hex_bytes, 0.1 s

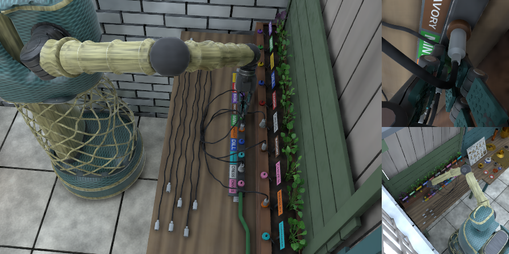R 219 1188 922, -4 88 -47, 100 1 -8, 13. Base. Camera 1246, 0 82 57, 100 0 0

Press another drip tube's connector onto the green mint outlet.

80580080B800800800C2E800800800
